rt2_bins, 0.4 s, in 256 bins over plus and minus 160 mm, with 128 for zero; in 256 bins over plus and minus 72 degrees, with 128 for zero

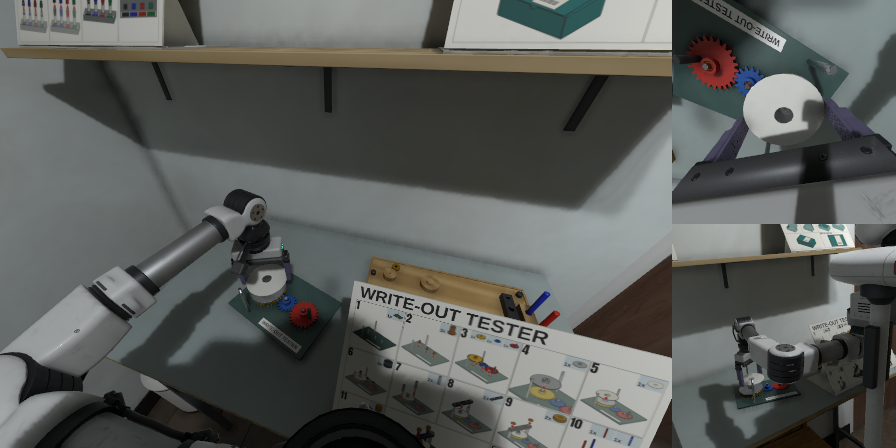R 606 265 982, 0 0 -100, -28 96 0, 105. Base. Camera 255 15 1474, 77 14 -63, 17 -98 0

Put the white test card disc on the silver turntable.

0 129 133 128 128 128 128 18 128 128 128
